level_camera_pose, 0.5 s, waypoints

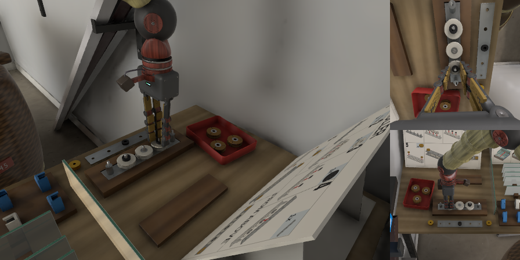R -73 364 508, 0 100 0, -71 0 71, 28. Camera 418, 3 56 83, 100 -5 0
R482591377500600500429500571028

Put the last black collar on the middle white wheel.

R472583380500600500429500571031
